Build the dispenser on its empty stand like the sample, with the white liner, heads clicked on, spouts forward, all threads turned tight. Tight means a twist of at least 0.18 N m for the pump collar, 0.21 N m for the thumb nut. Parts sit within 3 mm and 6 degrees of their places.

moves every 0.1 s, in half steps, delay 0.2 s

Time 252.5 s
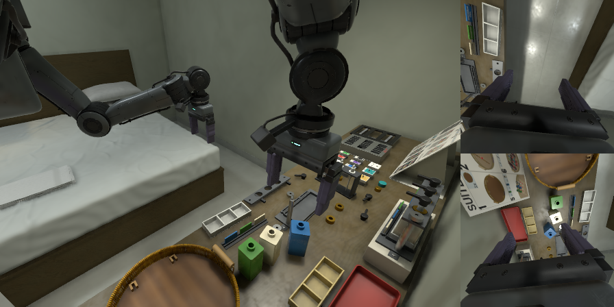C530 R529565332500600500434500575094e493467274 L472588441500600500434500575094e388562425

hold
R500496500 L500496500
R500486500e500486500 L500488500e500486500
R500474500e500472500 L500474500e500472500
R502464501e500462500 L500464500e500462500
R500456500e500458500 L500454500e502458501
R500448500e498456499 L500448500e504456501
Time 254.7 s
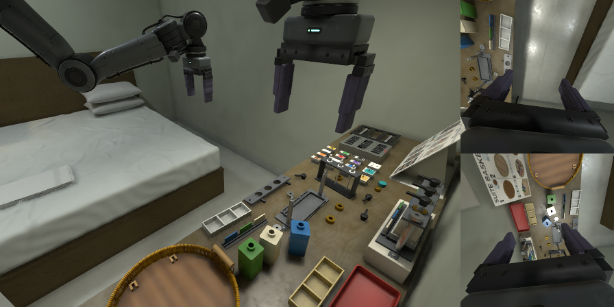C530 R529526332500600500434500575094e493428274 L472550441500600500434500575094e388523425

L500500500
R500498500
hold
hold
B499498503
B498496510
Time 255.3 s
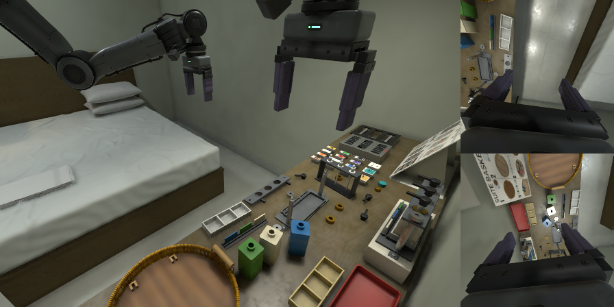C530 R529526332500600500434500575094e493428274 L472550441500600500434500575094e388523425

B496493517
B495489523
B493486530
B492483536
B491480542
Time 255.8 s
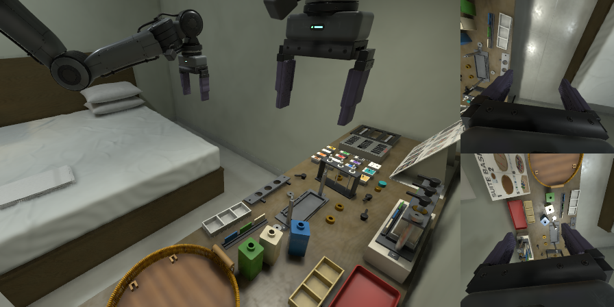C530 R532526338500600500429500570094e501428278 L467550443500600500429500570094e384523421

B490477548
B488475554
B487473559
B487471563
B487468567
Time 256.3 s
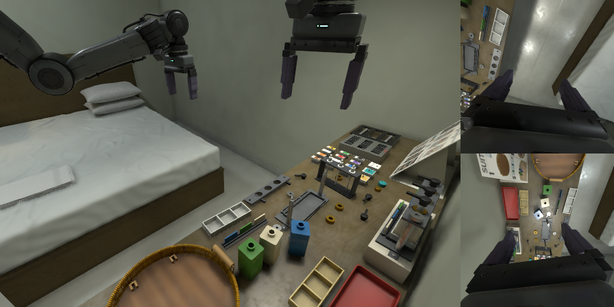C530 R537526355500600500416500555094e519428290 L453550445500600500416500555094e377523407

B486466571
B485465574
B484464577
B484463579
B484462580
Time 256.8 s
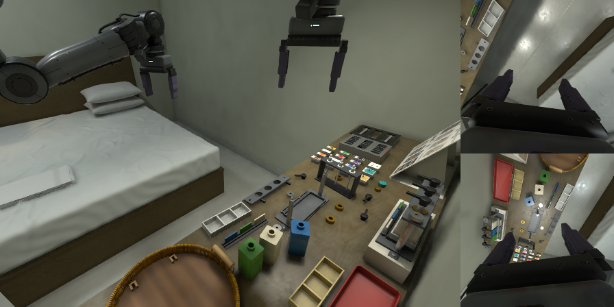C530 R540526380500600500404500530094e540428313 L434550444500600500404500530094e371523386

B484461581
B484461582
B484461582
B484462582
B484462581
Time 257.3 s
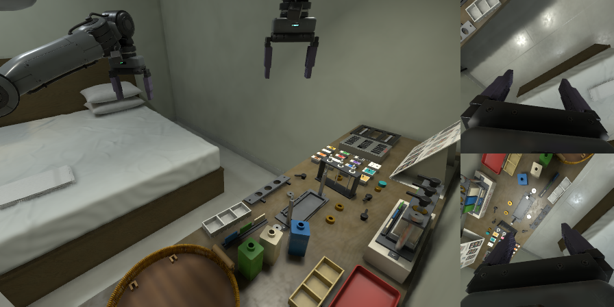C530 R533526412500600500400500495094e555428345 L412550435500600500400500495094e372523362

B484463578
B484464576
B485466573
B486468570
B487469565
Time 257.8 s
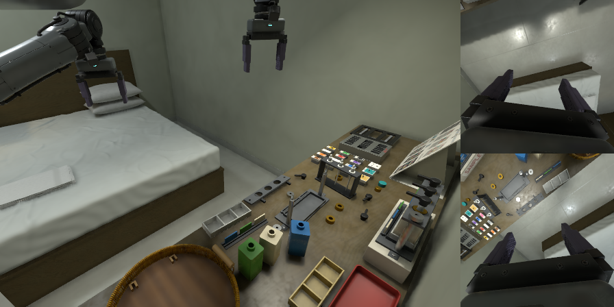C530 R519526435500600500406500466094e560428378 L396550422500600500406500466094e380523340

B487471561
B488474557
B489476552
B490479546
B491481540
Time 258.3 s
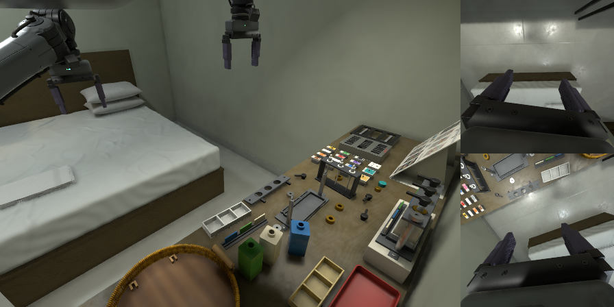C530 R505526448500600500415500447094e556428404 L388550410500600500415500447094e390523325

B493484534
B494487527
B495491521
B497494514
B498497507
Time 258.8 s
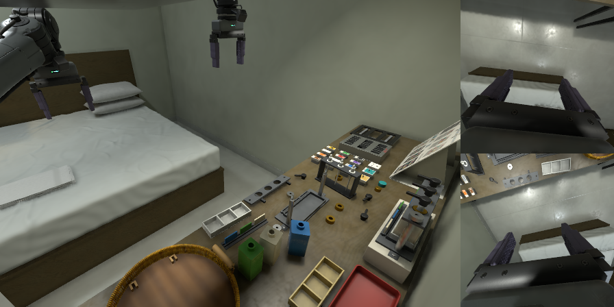C530 R496526455500600500422500437094e552428417 L384550403500600500422500437094e397523318

hold
hold
hold
hold
hold
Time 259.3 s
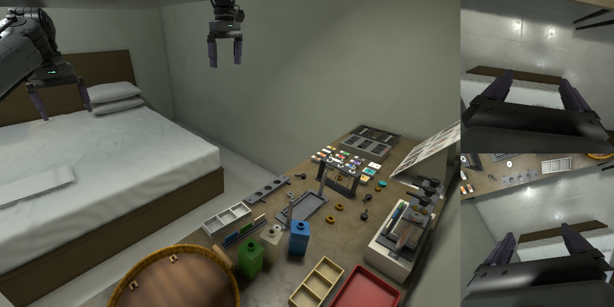C530 R495526455500600500423500436094e552428418 L384550402500600500423500436094e397523317

R500502500
R506508500500498500500
R514520497501492498500
R524534492503486499500
R532548488503482499500e522524491
R537562481503478499500e522530491
R539574474503472497500e530538488
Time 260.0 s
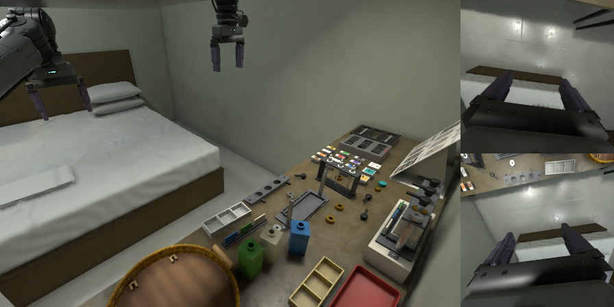C530 R499532454501600501428501431094e555432417 L384549402500600500423500436094e397523317

R540586461503468497500e533548485
R536592447503464499500e532556482
R530598434501460498500e533560480
R520600422501456498500e525566479
R511598410501452498500e521570482
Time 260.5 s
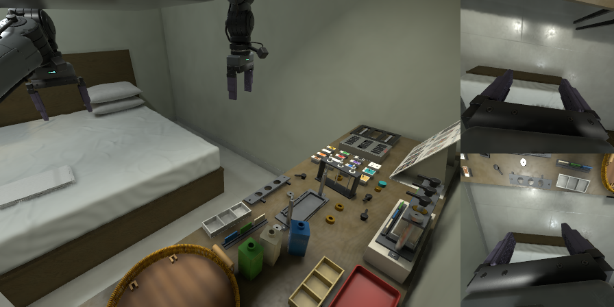C530 R510555443502600504452504412094e563446413 L384549402500600500423500436094e397523317

R501594398499450497500
R491586390498450499500
R483576383498450499500e505570481
R477564383498450499500e500568483
R469552386497450501500e495566483
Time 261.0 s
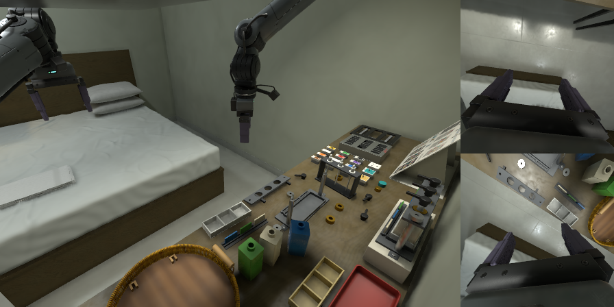C530 R510583412502600503502503400094e568466407 L384549402500600500423500436094e397523317

R470540389496454501500e493560485
R471528398496458501500e490554488
R473518409497462501500e485548488
R477512423497466501500e489540490
R482508438497472501500e488532491
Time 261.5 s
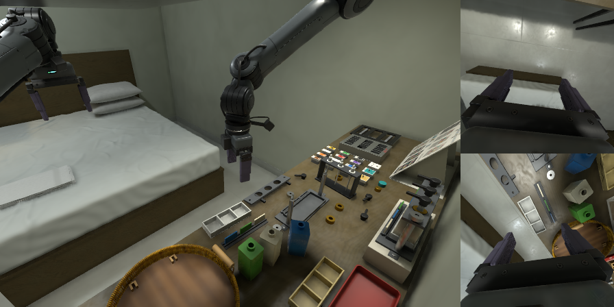C530 R502593385500600501541501409094e565483403 L384550402500600500423500436094e397523317

R487504455500480500500e491524495
R492502469500488500500
R495500485498494499500
R499500497500498500500
hold
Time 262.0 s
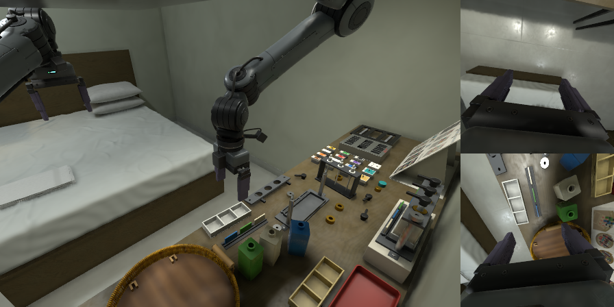C530 R498594372500600500559500419094e563489401 L384550402500600500423500436094e397523317

R503500499
hold
R500512500
R499536502
R499562502500500500460
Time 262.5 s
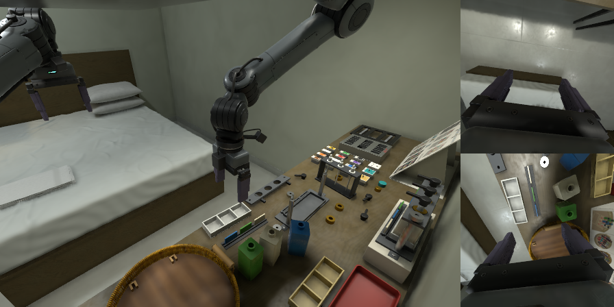C530 R498595372500600500559500419094e563489401 L384549402500600500423500436094e397523317

R500582500500500500460
R500592500500500500460
R499594502
R499592502
R499592502500500500460
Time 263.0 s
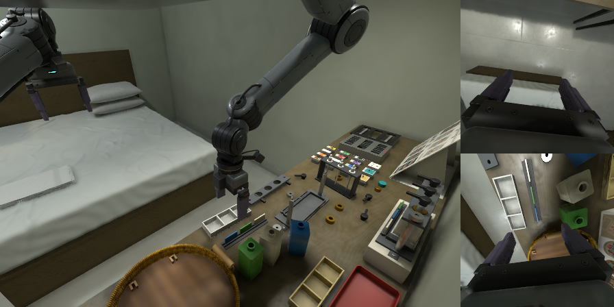C530 R498615372500600500559500419088e559501395 L384550402500600500423500436094e397523317

R500586500500500500460
R499572502499500502472
R501550503
R502522501
R500504500
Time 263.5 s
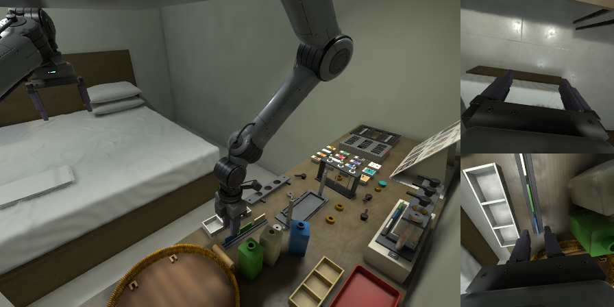C530 R498638373500600500559500419024e551513389 L384550402500600500423500436094e397523317

hold
hold
R498506499
R498516499500498500500
R498524499
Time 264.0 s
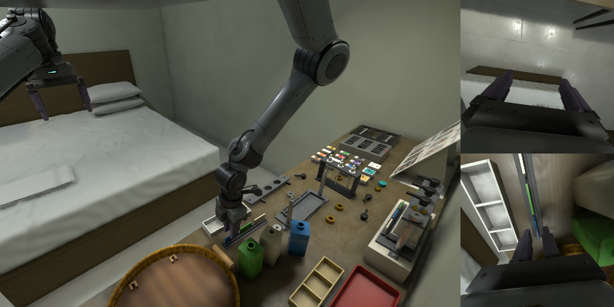C530 R498641373500600500559500420024e550513388 L384550402500600500423500436094e397523317

R498526499
R500518500
R500510500
hold
R500502500
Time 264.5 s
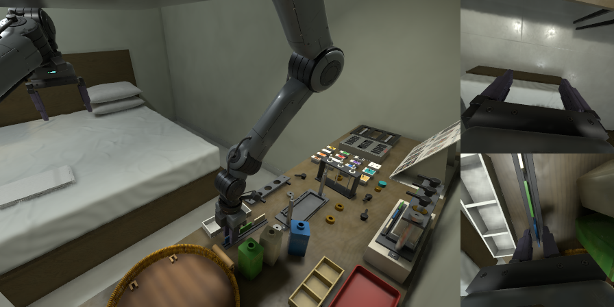C530 R498646373500600500560500420024e547517387 L384550402500600500423500436094e397523317

R500500500500500500476
R500500500
R500500500
hold
hold
hold
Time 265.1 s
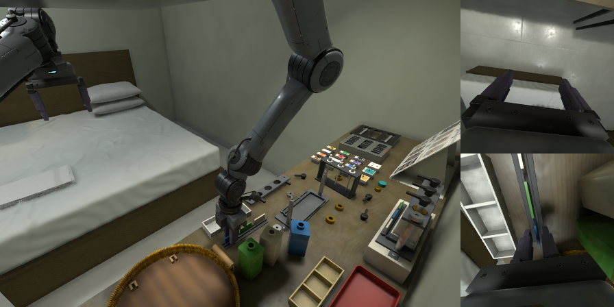C530 R498646373500600500560500420007e547517387 L384550402500600500423500436094e397523317

hold
hold
R500472500e512482515
R505442504e526466527
R522432516
R538436524
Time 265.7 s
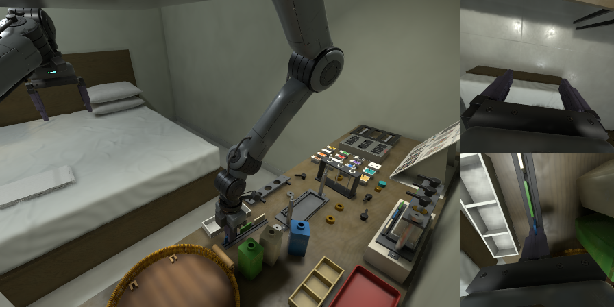C530 R498641372500600500560500420003e550513390 L384549402500600500423500436094e397523317

R558462538500498500500
R574492553500496500500
R581504559
R582504560500498500500
R583504558500496500500
